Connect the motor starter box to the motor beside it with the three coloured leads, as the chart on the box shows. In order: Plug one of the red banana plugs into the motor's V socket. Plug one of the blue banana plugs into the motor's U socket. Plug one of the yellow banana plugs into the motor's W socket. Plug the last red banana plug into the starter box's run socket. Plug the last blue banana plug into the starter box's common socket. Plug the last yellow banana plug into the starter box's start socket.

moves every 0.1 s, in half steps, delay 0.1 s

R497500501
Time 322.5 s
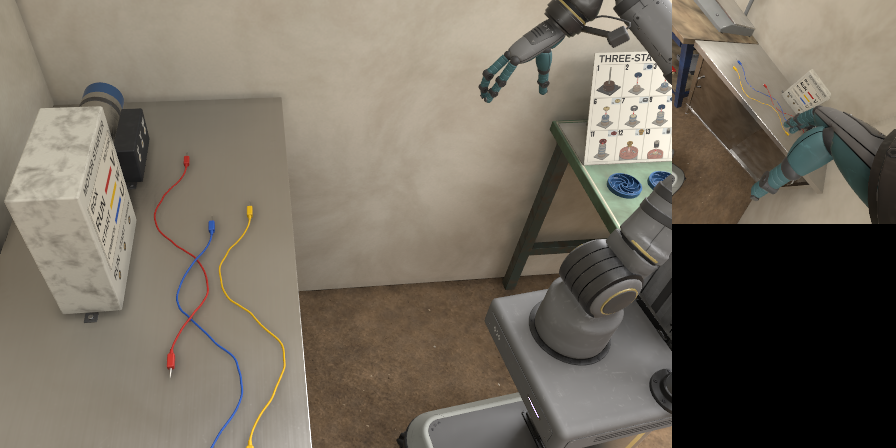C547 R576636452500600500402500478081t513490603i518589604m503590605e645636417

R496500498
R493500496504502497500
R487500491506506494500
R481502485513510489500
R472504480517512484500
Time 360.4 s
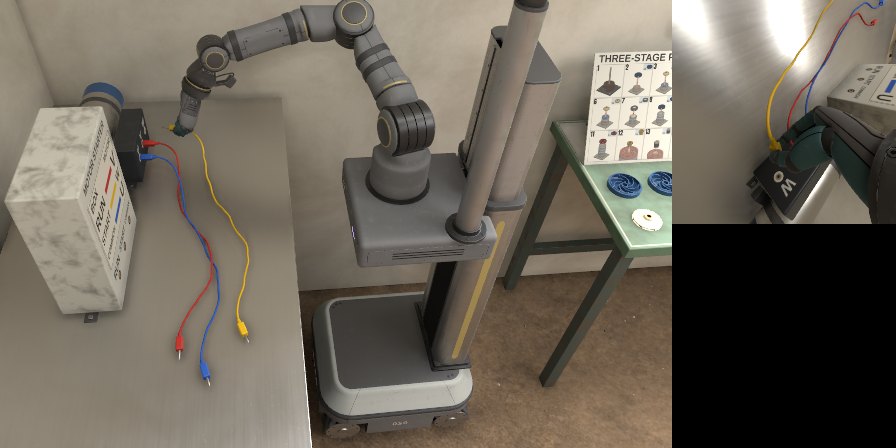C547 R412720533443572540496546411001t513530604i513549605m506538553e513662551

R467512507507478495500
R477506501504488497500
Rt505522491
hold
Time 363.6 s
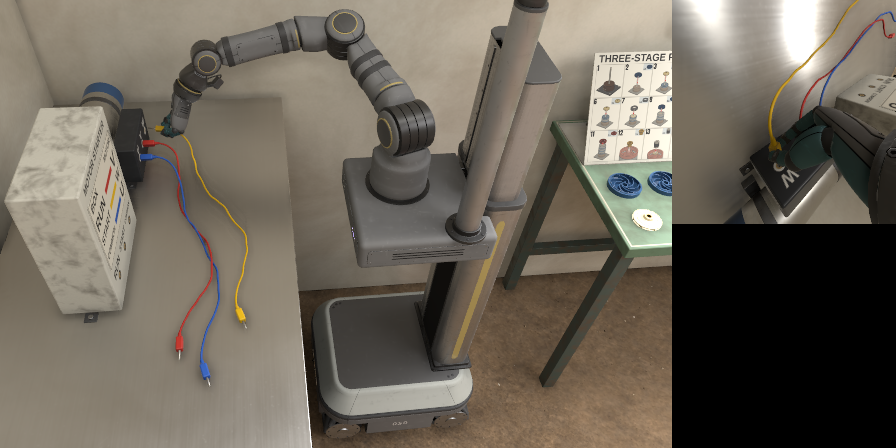C547 R404723535431563535502550413001t513530604i513549605m506538553e510669553

R493500501502488479500
R492500498501488480500
R494500499
R494498499
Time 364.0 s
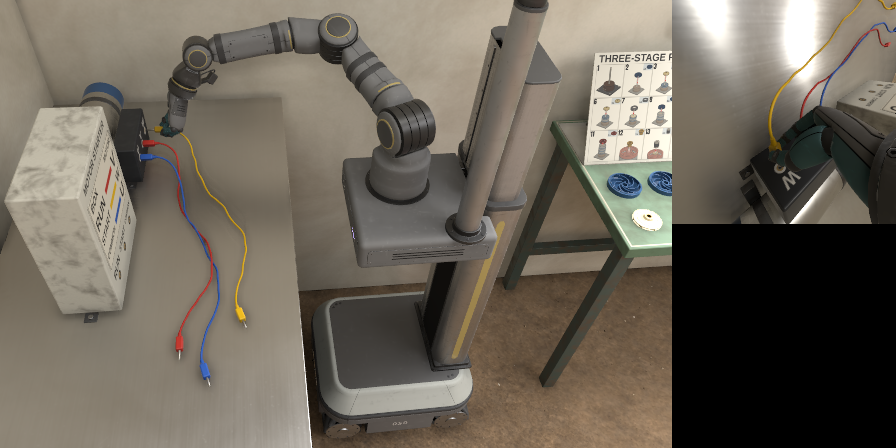C547 R403723535435569532511550414001t513530604i513549605m506538553e506670551

R491498500
R489500499
R488500498
hold
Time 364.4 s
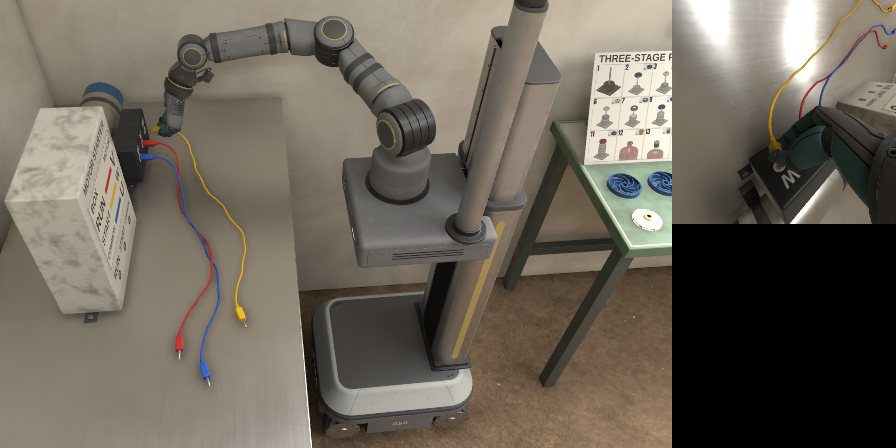C547 R402723535436570531513550414001t513530604i513549605m506538553e504671550

hold
hold
R492500498t501526487i505473485
R484502496t503534481i508466478
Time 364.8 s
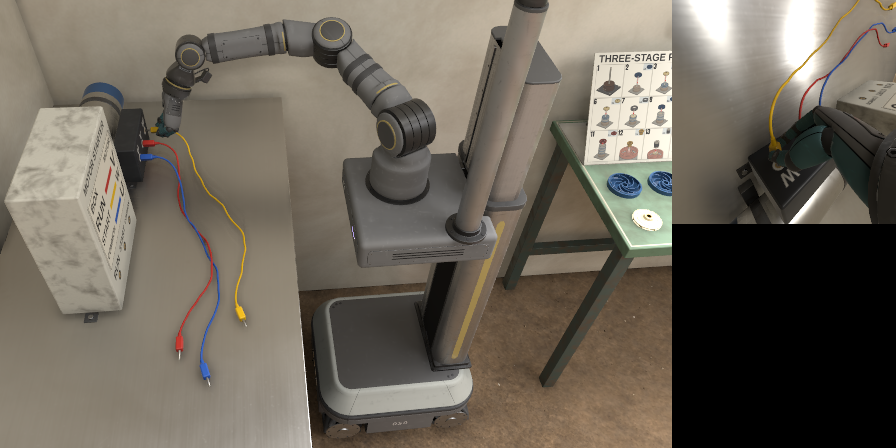C547 R401723535436570531513550414001t513530604i513549605m506538553e503671549

R478502499t503535480i508465477
R472500501t503535479i507464476
R474500502
R472500501
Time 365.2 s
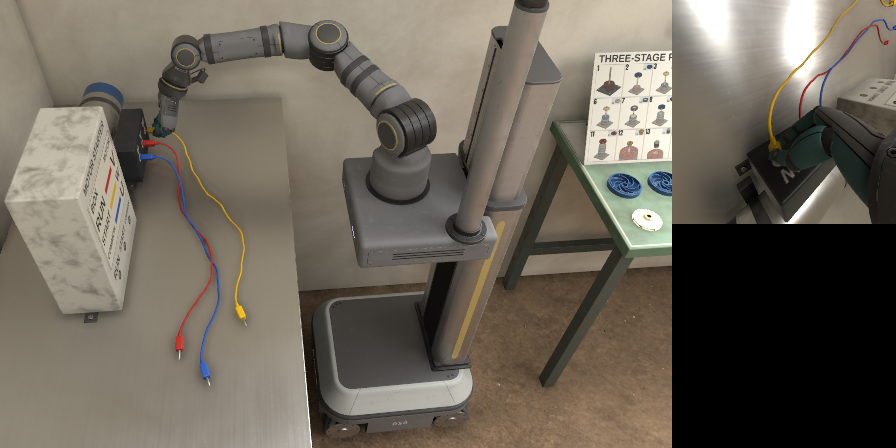C547 R399723535436570531513550414000t514531604i514549605m506538553e501673547

Rt502534480i507464476
hold
R485502503t504535479i507464477
hold
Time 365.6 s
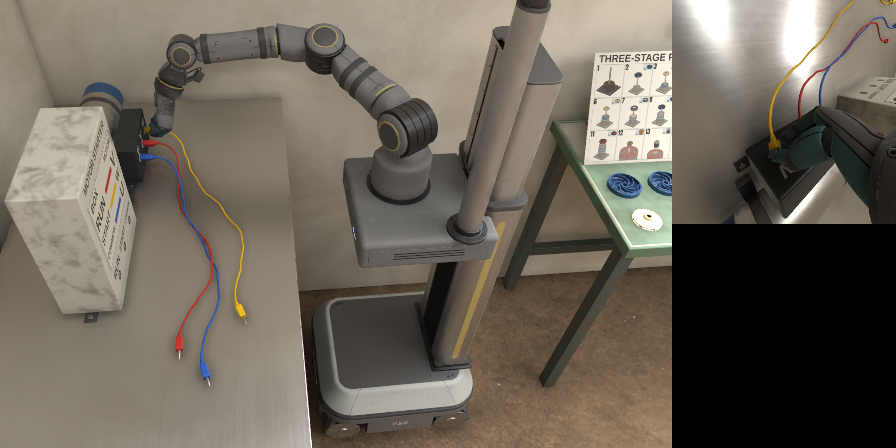C547 R397723534436570531513550414000t515532604i514550605m506538553e498674545

hold
R497502501
R508504498
R508504498
R506502497
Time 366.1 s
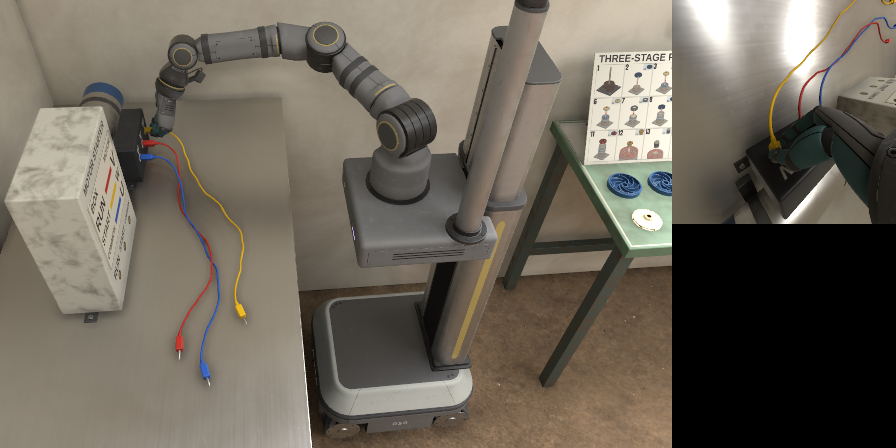C547 R398723534436570531513550414000t514531604i514550605m506538553e499673546

hold
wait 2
R504500497t502520492i503480492
R505496498t501500500i500499500
R510492498t500499500i499501500e503500506
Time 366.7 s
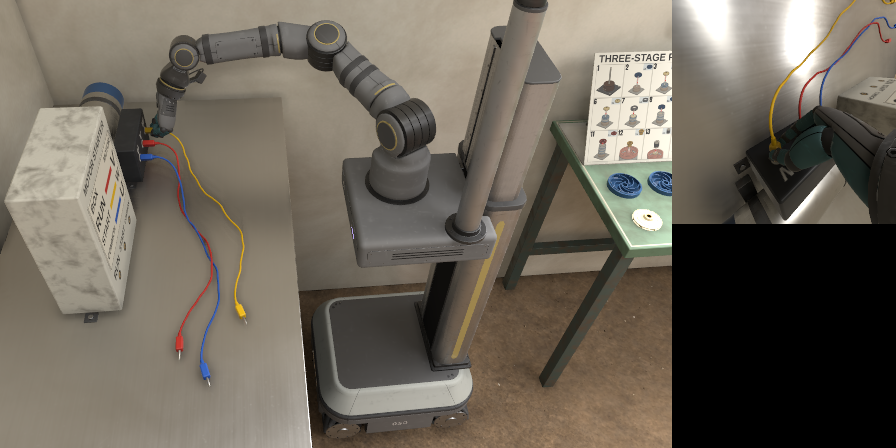C547 R398723534436570531512550414000t513531604i514550606m506538552e500672547

R513488498t500499499i497501499
R514484496497504496500t500499499i499501499
R515482492492510494500t500498499i499502499
R523478483485518490500t500491500i500508499m500499504
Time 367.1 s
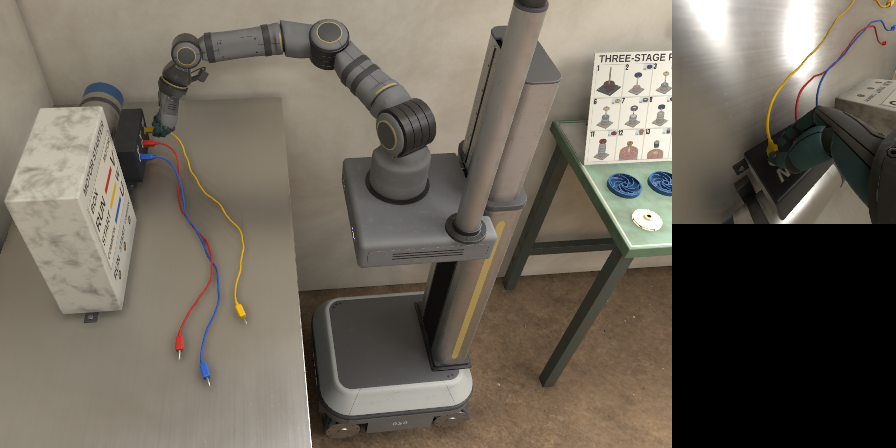C547 R400721534436570531512550414004t513528604i513552606m506538552e502672548

R531474467481524485500t500487501i500513500
R541472445477530483500t500486501i500512501m500499507
R544474426474532481500
R542478416472532480500i500503500m500500505
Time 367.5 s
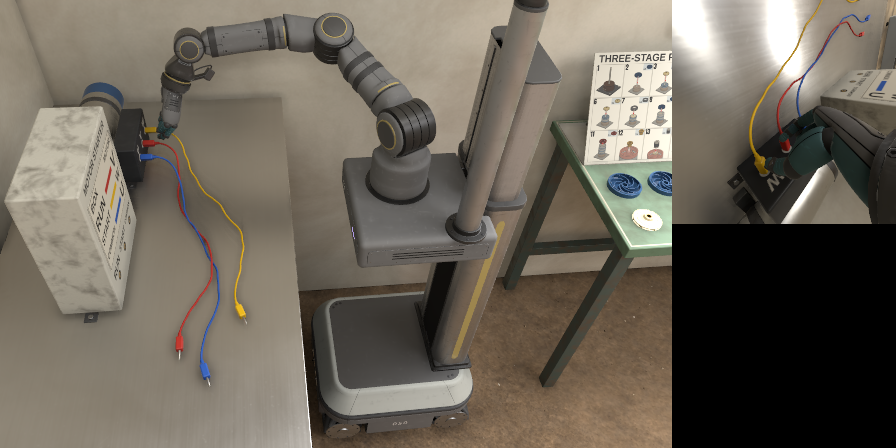C547 R405717528446578531504539408020t513517604i513564605m506536557e504668548

R537482409472532480500e506476489
R529488402473532479500e497480485
R521494398472534480500e488484480
R514496397472534480500e484484475
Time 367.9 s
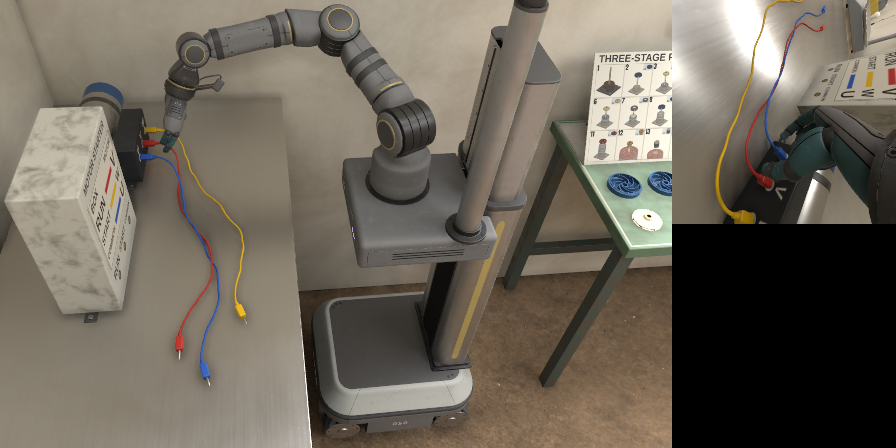C547 R413714512462589527488524404027t513512605i513566605m506536562e506662546

R513498398472534480500e483486473
R513498398474532481500e481488472
R513498398474532481500
R513500398472532480500
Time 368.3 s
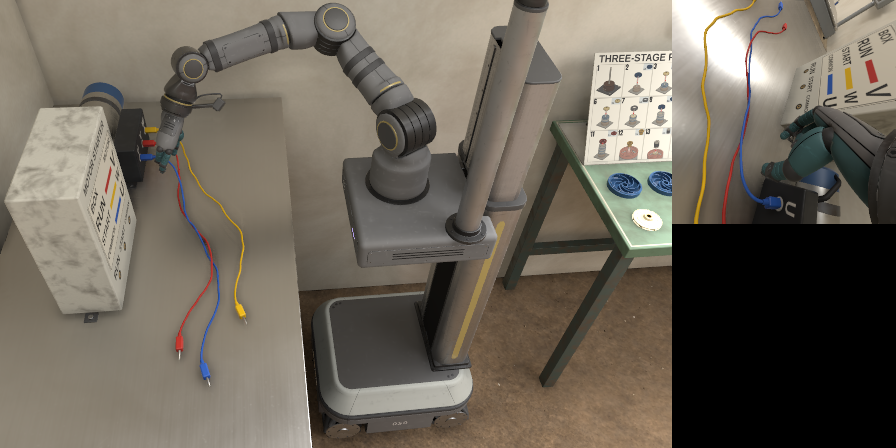C547 R416714493478596517470510405027t513512605i513566605m506536562e503659541

R513500398472534480500
R513500398472534480500
R513500398474534481500
R515502399474532481500
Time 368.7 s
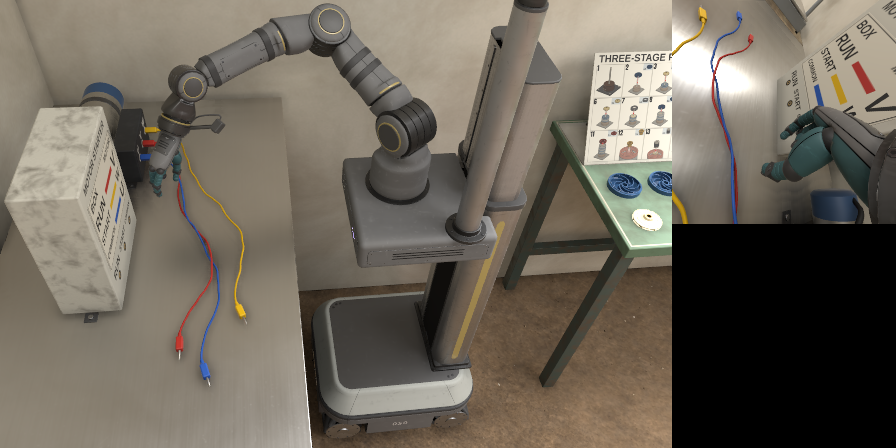C547 R418714474492600504451499413027t513512605i513567605m506536562e500657535

R517506400472532480500
R519512401472534480500
R520516402472534480500
R522518403474534481500
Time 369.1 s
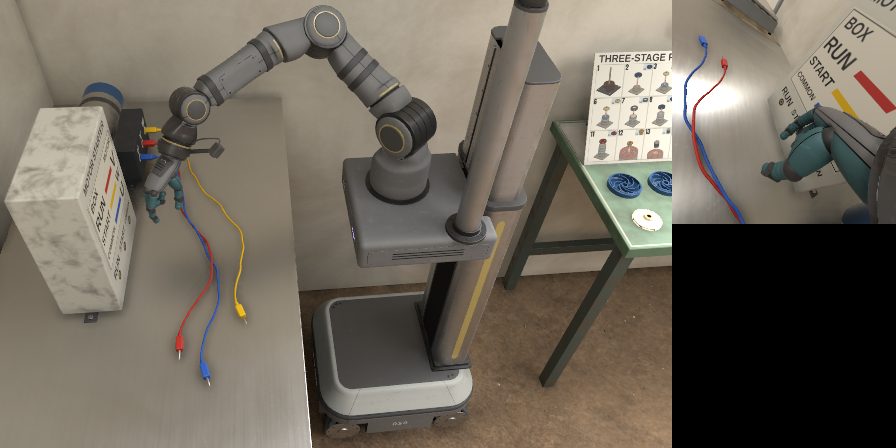C547 R422715455503599487434493425027t513512605i513567605m506536562e497654528

R522520403474532481500
R522520403474534481500
R522520403471534482500
R524520404471534482500
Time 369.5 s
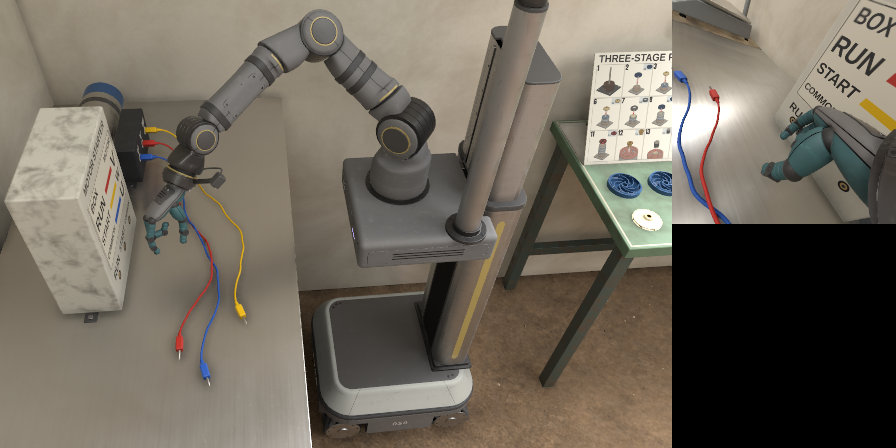C547 R426719437511595470419491442027t513512605i513567605m506536562e495651518

R524520404474534481500
R524520404474534481500
R523520406474534481500
R521524418473532483500
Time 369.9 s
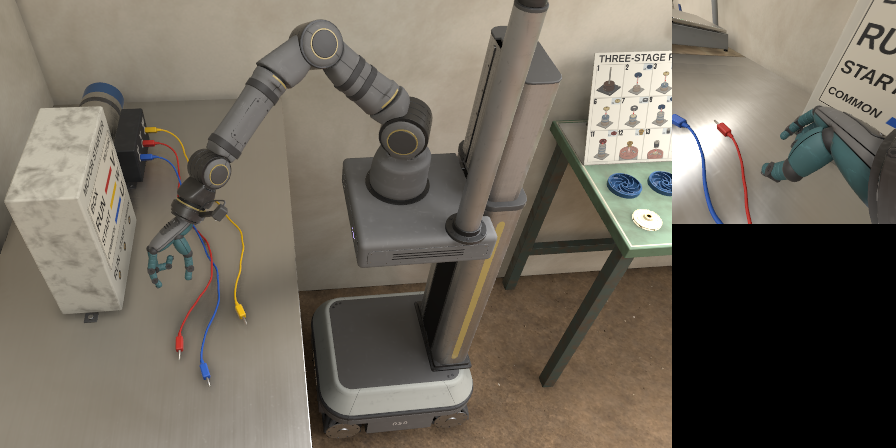C547 R430722419513587452408493462027t513512605i513567605m506536562e494648504

R517530434474530484500
R512530456482524488500
R506524476487518491500
R502514492
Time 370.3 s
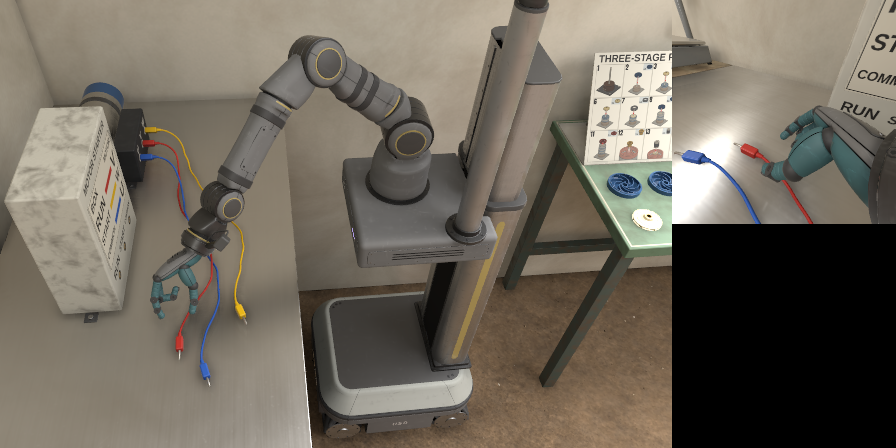C547 R433727405511577437402498481027t513512605i513567605m506536562e495649491

hold
hold
hold
R502500488t500504500i500497500
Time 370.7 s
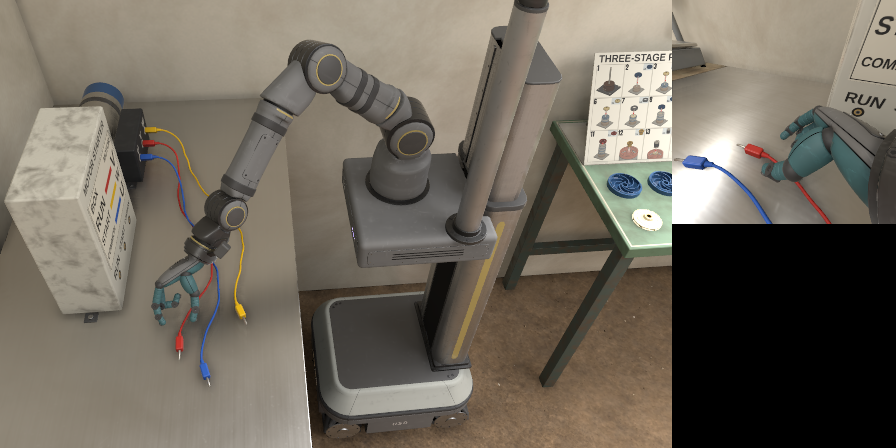C547 R433729404510574434401500485027t513512605i513567605m506536562e495649489

R502504474500502500500t500506500i500495500
R505512460t500506500i500495500
R506518455t500505500i500495500
R504522466500502500500t500504500i500495500
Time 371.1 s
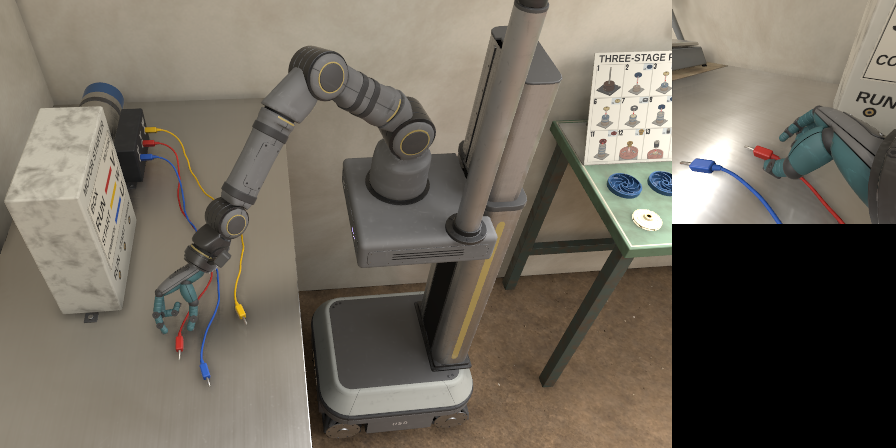C547 R434730399510575434401500486019t513517605i513562605m506536562e496650484

R502520483t500504500i500495500
R500514496t500504500i500495500
R500506500t500505500i500495500
Rt499505500i500495500
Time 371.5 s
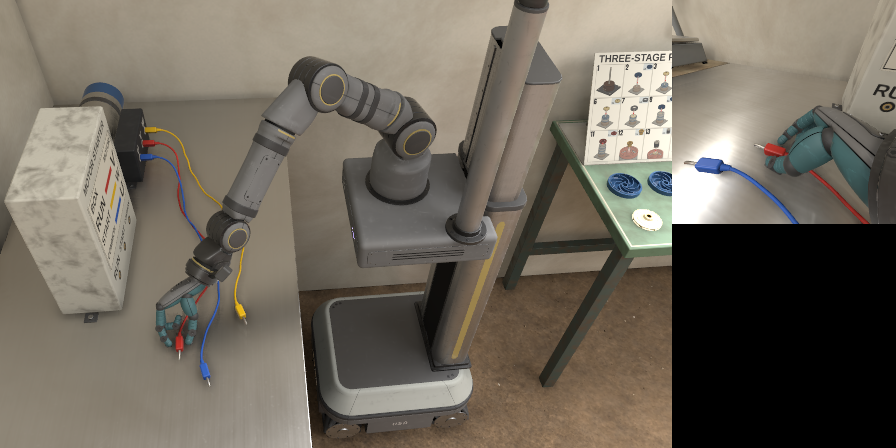C547 R434734395509575434401500486012t513522605i513556605m506536562e496652479

R499502502t499505500i500495500
R499502502t499505500i500495500
Rt499506500i500494500
Rt499506500i501494500
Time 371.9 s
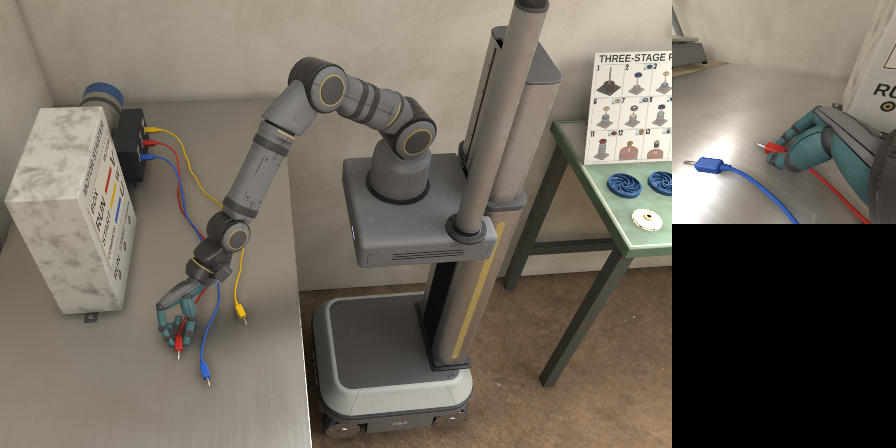C547 R434734395509574434401500486004t514527605i513551606m506536562e496653479

Rt499506498i501494498
Rt500515494i502486494m500500498
Rt501523490i504478489m500500497
Rt502525489i505477489
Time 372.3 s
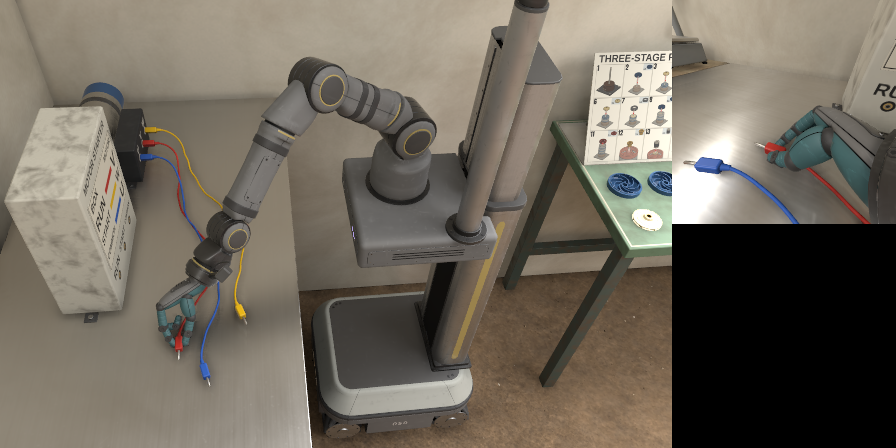C547 R434734395509574434401500486002t514528605i513549605m506536561e496653479

Rt502525489i505476488m500500497
R501500503499506497500
R501496503497512496500m500500497
R501488503495522493500
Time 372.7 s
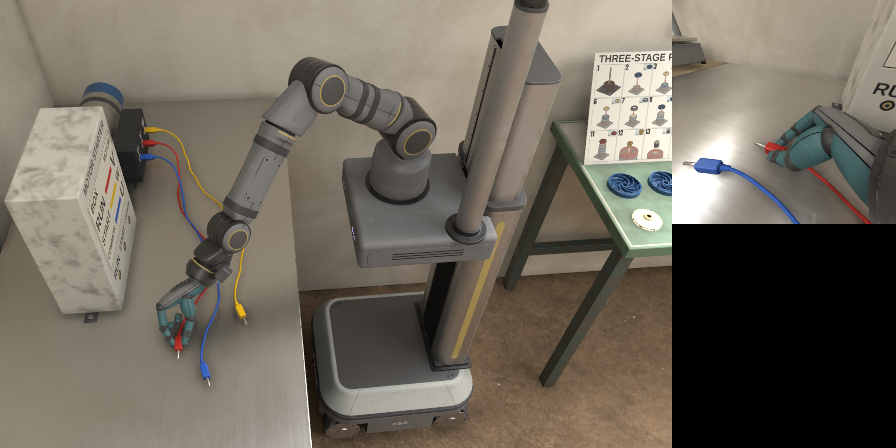C547 R434734395508574433401501488001t514529605i513548605m506537558e496653479

R501480503493530492500
R501472507492538489500t500518493i503482493m500500498
R499468511492542489500t500515494i502485494m500500498
R494462520490542488500t501517493i502482492m500500498
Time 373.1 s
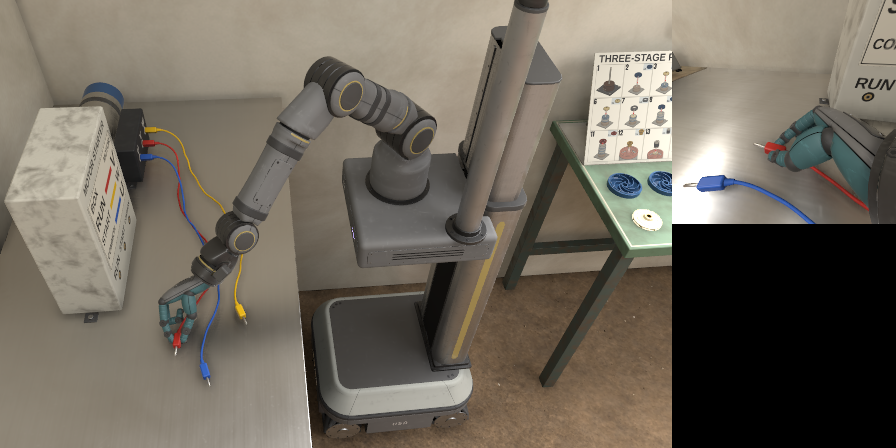C547 R434731395500571430400506507001t513529604i517549606m506537555e503649472

R493460526490542488500t504519492i501479490m500501498
R490458531490542488500t505522491i505478490
R489458533490544488500t505525489i505476488
R490462536491544486500
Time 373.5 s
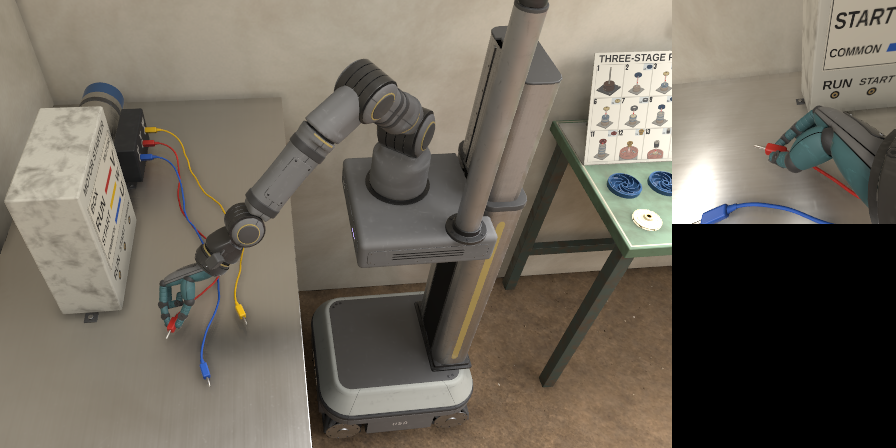C547 R433724400486567427406515532001t513529604i513548605m506538553e516645464

R489466537490542488500e577522444
R491476543492542489500e564526452
R489486551492544489500
R488492552492544489500
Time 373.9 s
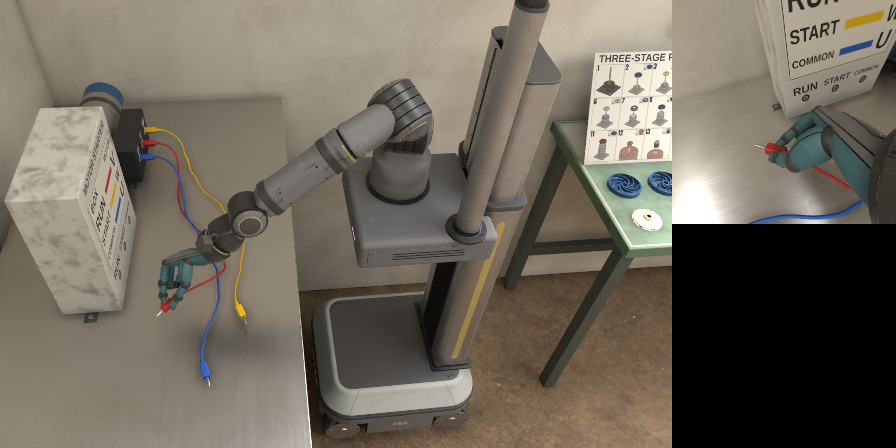C547 R431719407473565429419525554001t513529604i513548605m506538553e530648454

R488492552490544488500
R488494552491542486500t504521491i504479490
R488496552491542486500t503514495i502486494
R485502549493542487500t503512497i502489496
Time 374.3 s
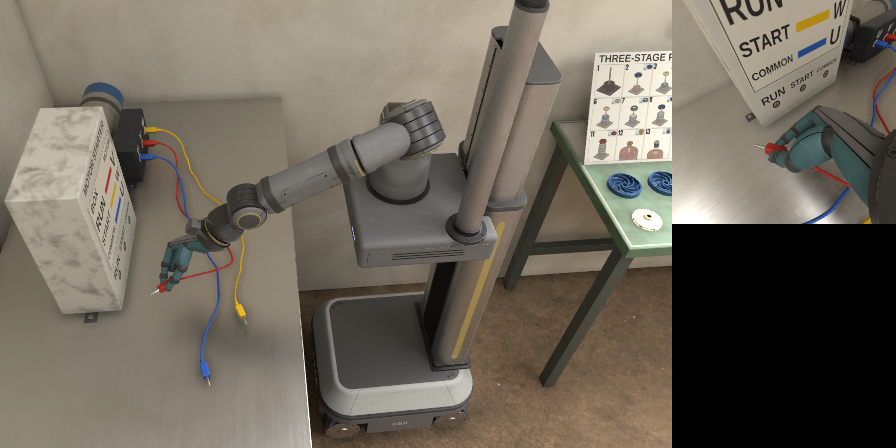C547 R428717416459564435439534571001t513529604i513548606m506538553e536653449

R481506544492542489500
R475512539492542489500
R470518536491542486500
R467520528491544486500
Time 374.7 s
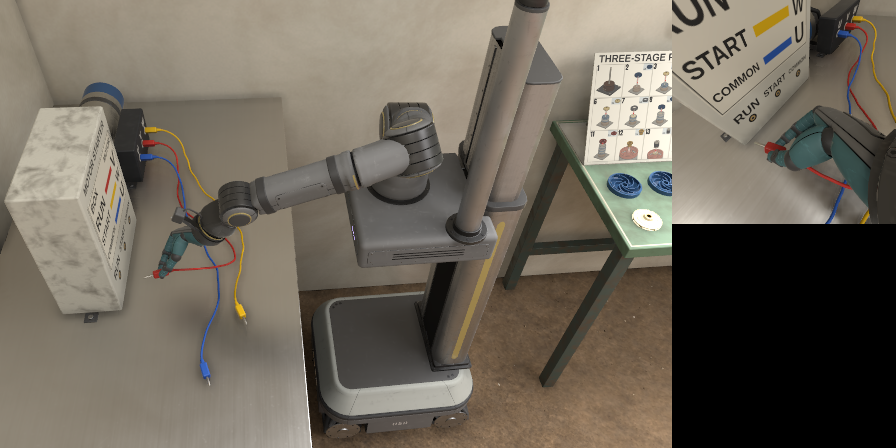C547 R425719424448564443462542582002t514529605i513549606m506538553e536660444

R468518517491542486500
R471516507492538489500
R471512503493532492500
R478508499494522494500
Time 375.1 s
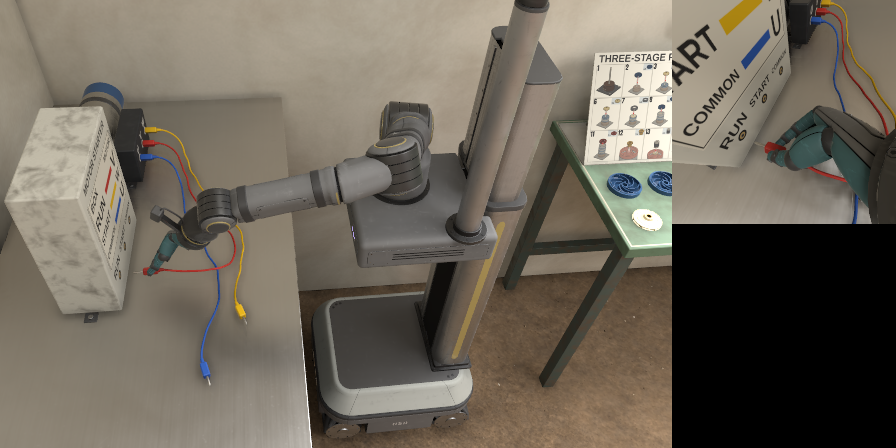C547 R419722427440566454487548587002t514529605i514549606m506538553e529668442

R482504500
hold
hold
R499500502500500500500
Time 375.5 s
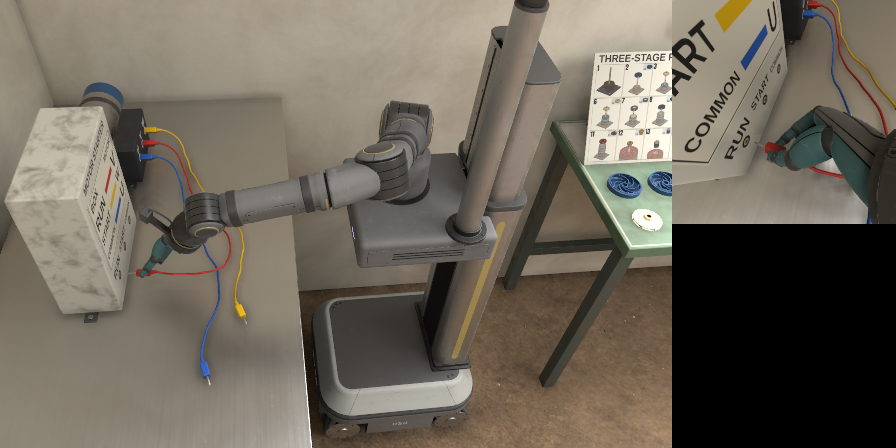C547 R416723426438566458494550586002t514529605i514549606m506538553e524671442

hold
R499498502
R497498501
R493500501500498500500
R488502498500494500500
R485502499
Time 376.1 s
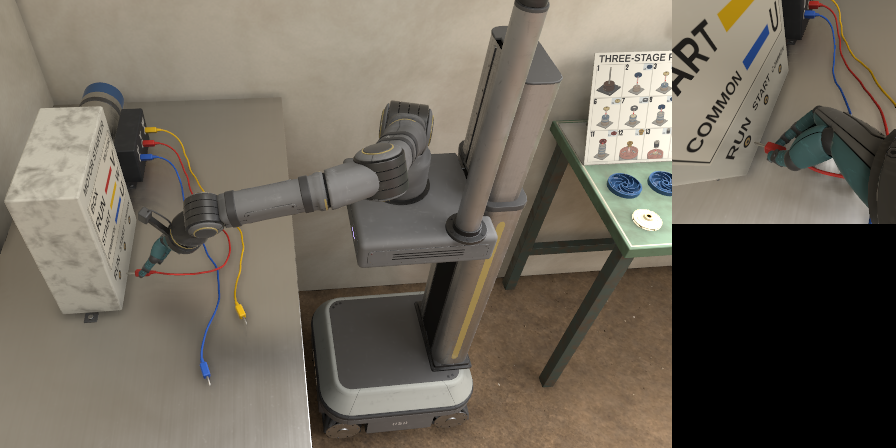C547 R415723426438566457493550587002t514529605i514549606m506538553e524672442

R485500499
R486500501
R488500501
hold
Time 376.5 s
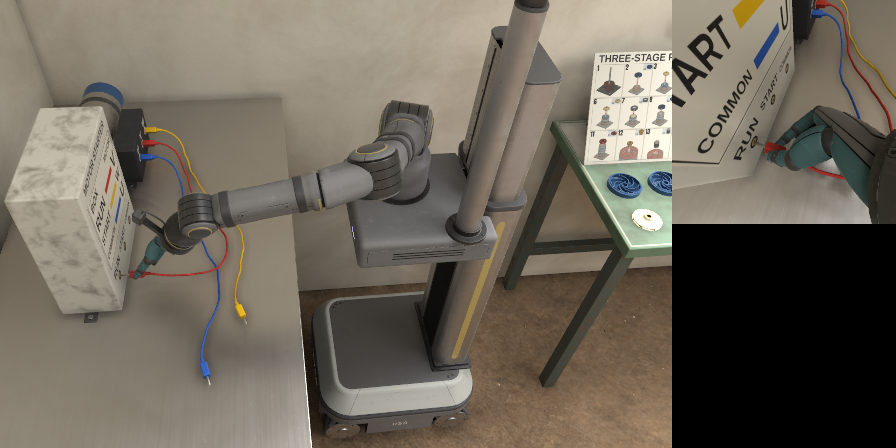C547 R413724426439566456492550586002t514529605i514549606m506538553e521672443

hold
R499498502
hold
hold
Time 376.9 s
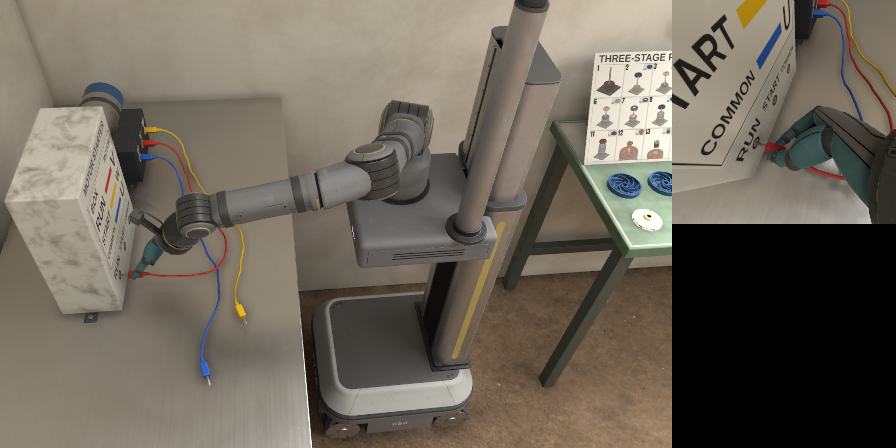C547 R412724426439566456492550586002t514529605i514549606m506538553e520672443

R491498500t502517493i503483493
R484498500t501519492i503482492
R479498498i503481492
R476498494499500502500t503522491i502476489
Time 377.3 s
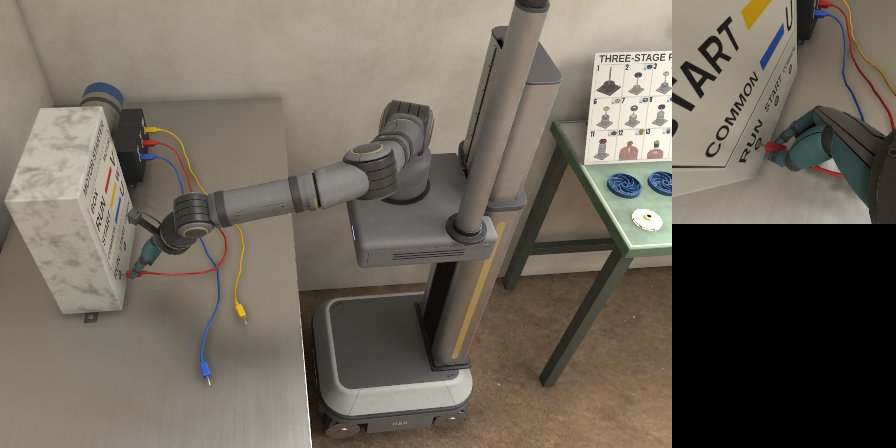C547 R411723426439566456492550586001t513530604i516550606m506538553e519673443

R473498490t505525489i505473486
R475498491t505528486i507470483
Rt506531483i508467480
R480500494t505534480i508464477
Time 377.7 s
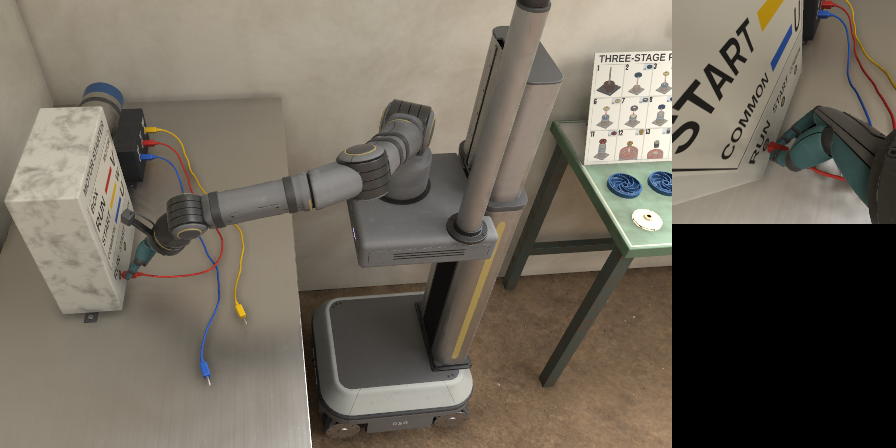C547 R409723425439566457492550586000t512531604i513550606m506538553e516674444

Rt506534479i509462475
hold
hold
R483500498
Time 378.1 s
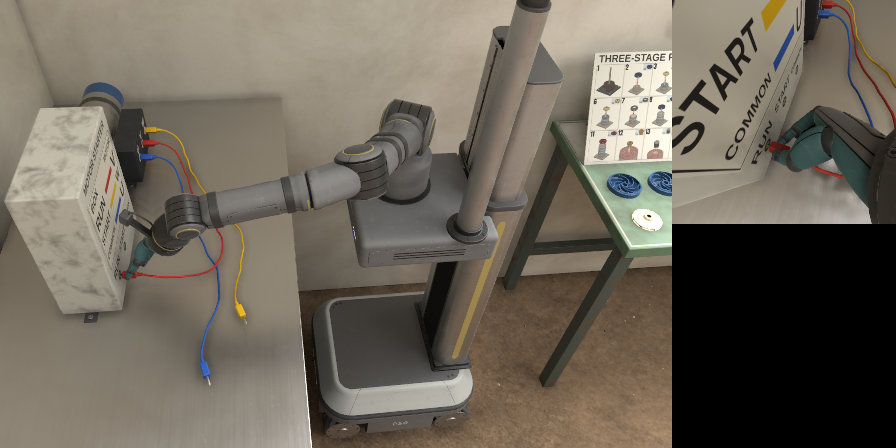C547 R408723425439566457492550586000t511533603i513551606m506538553e515675444

R482500500
R482502500
hold
hold
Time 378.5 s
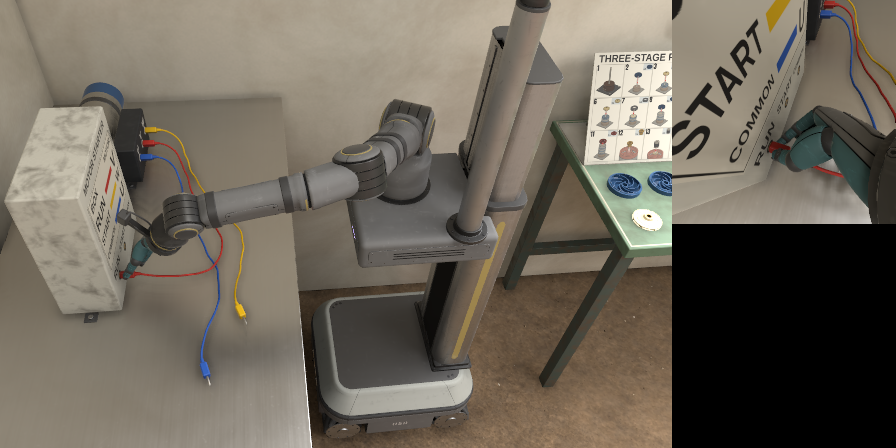C547 R407723425439566456492550586000t511533603i513551606m506538553e514675445

R496502503
R506502506
R506502506
hold
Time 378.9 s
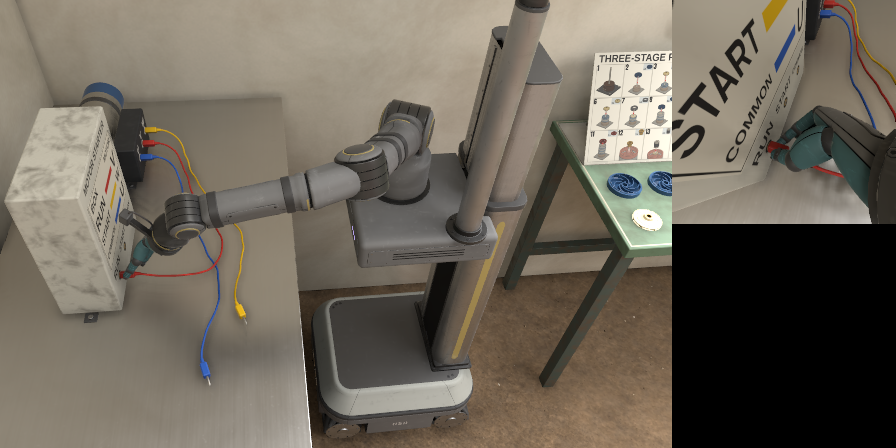C547 R408723425439566456492550586000t513532603i513551606m506538553e515674444

Rt504531482i508465479
Rt505534479i509463476
hold
R503500504t503528486i506470484
R504500505t501510497i502489497
R506498506t500499500i500501500
R509494509t500499500
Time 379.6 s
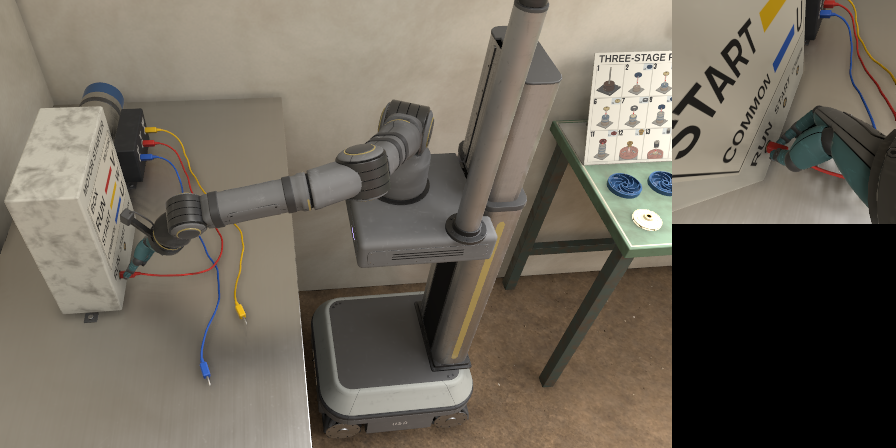C547 R408723425439565456491550586001t513531604i513550606m506538553e516674444

R510490510t499499499i499502499
R510488510500496500500t499499499i499502499
R509490509501488503500t500496500i500505500m500500501
R513490509503478506500t500489500i500510500m500500502
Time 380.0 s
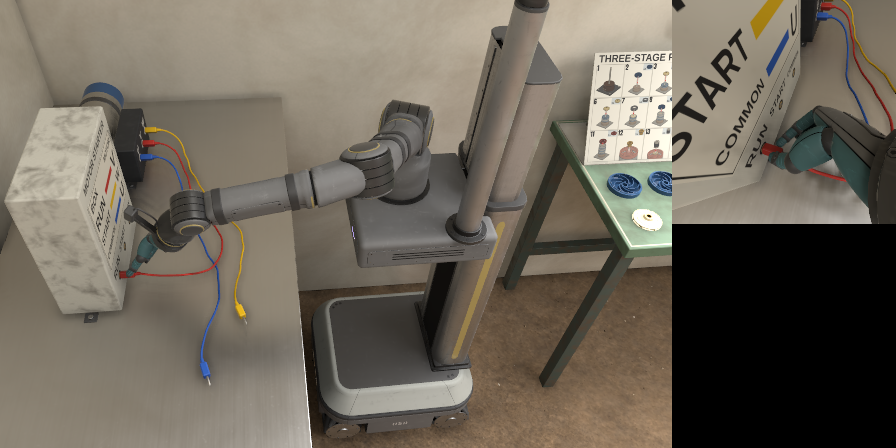C547 R410722426439566456491550586005t513528604i513552605m506538553e518672444

R518488509506468510500t500485500i500513500m500499506e537468499
R525484509508462511500m500500505
R530480507507460513500t500493500m499500505
R537476499507458513500m499500504
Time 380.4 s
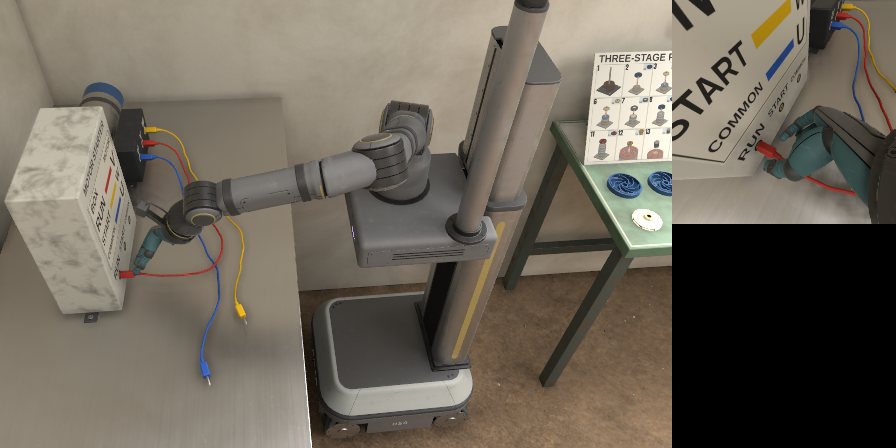C547 R413720427444564447473546585023t513515604i513565605m506537558e524666444

R540474494507458513500
R538476484507456513500m500500502
R536482476507456513500
R530490466508456511500
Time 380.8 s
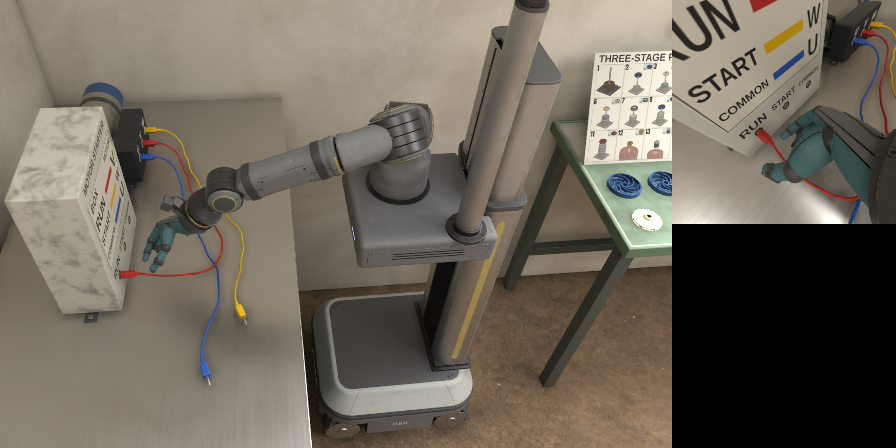C547 R420716426454562437449540576027t513512604i513567605m505537562e530654449

R526496460506458510500
R523498456506458510500
R524498454505458512500
R524498454507456513500
